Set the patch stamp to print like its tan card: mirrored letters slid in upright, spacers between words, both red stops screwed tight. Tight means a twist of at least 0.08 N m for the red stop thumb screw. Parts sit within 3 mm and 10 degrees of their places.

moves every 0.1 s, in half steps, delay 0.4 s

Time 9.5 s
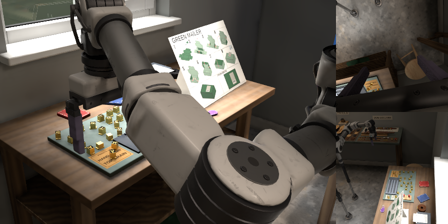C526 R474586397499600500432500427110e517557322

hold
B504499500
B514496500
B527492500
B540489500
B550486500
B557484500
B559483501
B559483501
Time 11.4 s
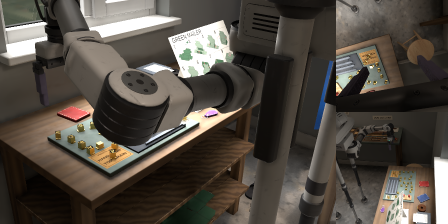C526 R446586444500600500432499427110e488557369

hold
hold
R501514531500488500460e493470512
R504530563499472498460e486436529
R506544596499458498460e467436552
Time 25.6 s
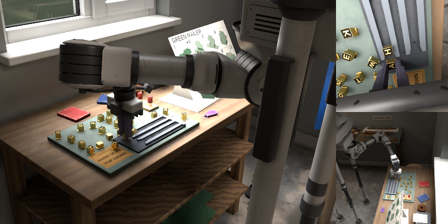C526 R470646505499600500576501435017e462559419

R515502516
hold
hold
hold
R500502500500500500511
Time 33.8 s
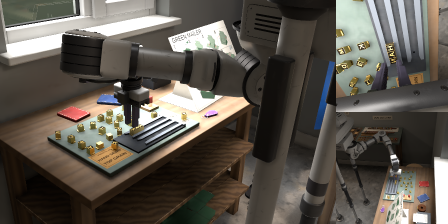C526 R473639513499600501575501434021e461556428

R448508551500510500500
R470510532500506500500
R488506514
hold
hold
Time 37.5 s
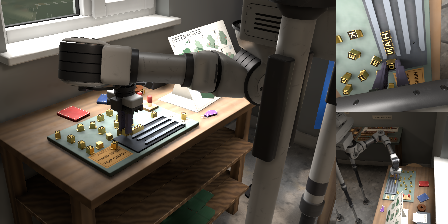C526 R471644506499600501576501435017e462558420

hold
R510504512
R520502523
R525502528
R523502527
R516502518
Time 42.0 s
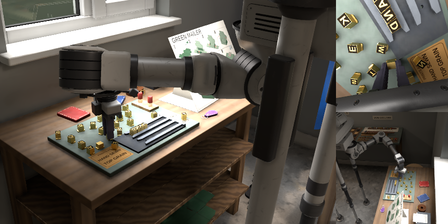C526 R457647506500600501552501415017e461561420

R561476494500460500500
R559502495500460500500
R539524497500474500500
R518530499499488498500
R506522500
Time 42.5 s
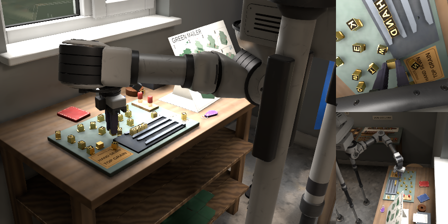C526 R461642506499600501561501421017e462557418

R500512500
hold
R500504500
hold
hold
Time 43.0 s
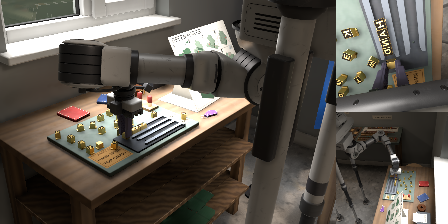C526 R470646505500600500576501435017e462559419

R510504512
R520502523
R526502530e495510533
R523500529e496508528
R515500516e498506515
hold
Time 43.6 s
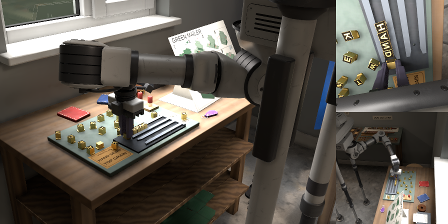C526 R472646507500600500576501435017e461559422

hold
hold
R500502500500500500511
hold
hold
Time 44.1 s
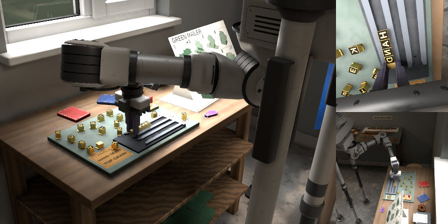C526 R476646511500600501576501435017e461560426

hold
R500496500
R500480500
R496466501501498502500
R485474507500488500500
R466490512500474500500
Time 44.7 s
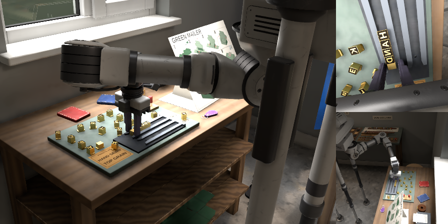C526 R476646511500600501576501435028e461560426

R432498524500450500500
R402500536500428500500
R387500542500416500500
R391500541500416500500
R412500533500434500500
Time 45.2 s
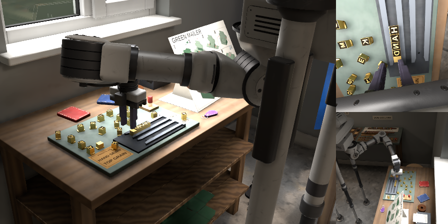C526 R471641513499600501584501446028e461558426

R437500521501454502500
R467500510501476502500
hold
hold
hold
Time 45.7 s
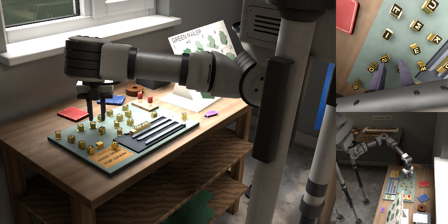C526 R444641522500600500599500511028e460561435

R500518500
R500534500
R500534500
R500520500
R500508500
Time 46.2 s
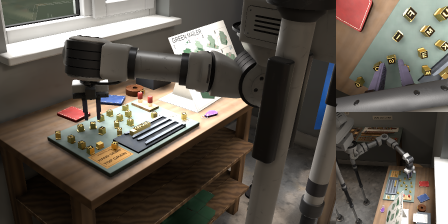C526 R442641523499600501598501518028e460561437

R500502500
hold
hold
R500500500500500500472
hold
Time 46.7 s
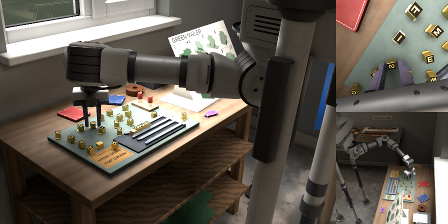C526 R441647523499600501598501518028e460564437

hold
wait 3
R505486496500504500500
R516464491500514500500
R537458476500532500500
R563476460500554500500
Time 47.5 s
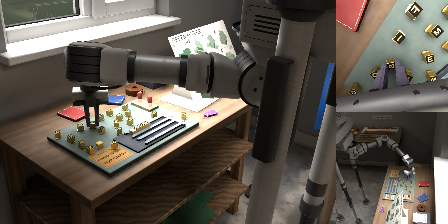C526 R441647523499600501598501518017e460564437

R579494449500570500500
R584500446500576500500
R581500449499570498500
R570500454498560499500
R551510468498546499500
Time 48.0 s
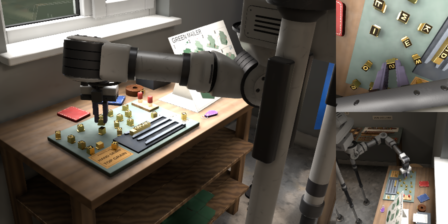C526 R452641517499600501599501487017e460559431

R530524481500528500500
R514528492500512500500
R504522499
R500512500
R500506500
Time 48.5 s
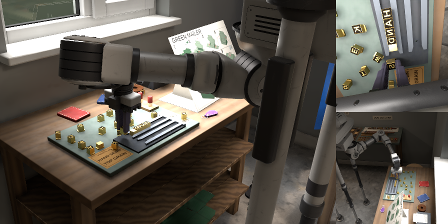C526 R469642506499600500578501437017e462557419

hold
hold
R510504512
R520502523e495510525
R525502528
R523502527
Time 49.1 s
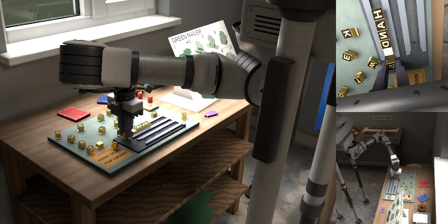C526 R470646505499600501576501435017e462559419

R515500516
hold
R501500502
hold
R501502502500500500511
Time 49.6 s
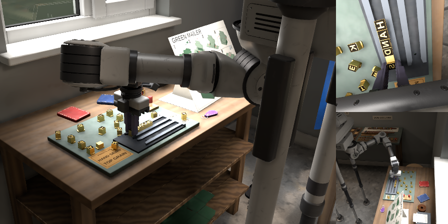C526 R475646510499600500576501435017e461560425

hold
hold
hold
R499496498
R499480498
R498468501500502500500
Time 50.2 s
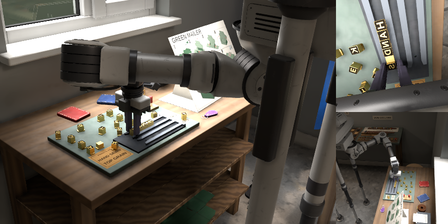C526 R476646511499600500576501435028e461560426

R489474512500512500500
R478490525499526498500
R457500551500554500500
R440502570500578500500
R444500565500572500500
